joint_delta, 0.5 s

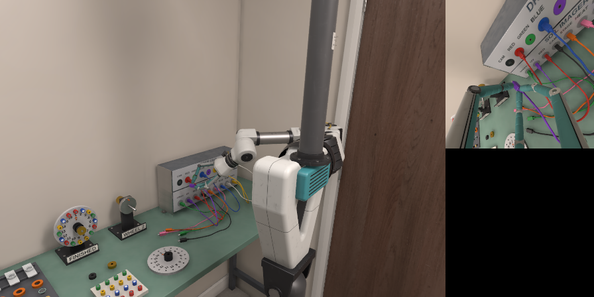R joints 69 77 -73 125 -127 48 42, 570 -238 174, 72 22 -66, -63 -19 -75, 12, tips 0 -22 199, 7 2 198, -6 2 198. Torso joints 400. Base. Camera -272 614 716, 61 -74 -29, -77 -64 2

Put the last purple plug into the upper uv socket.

R475575535475424580670513t500500499i476498491m525496490 B500500500
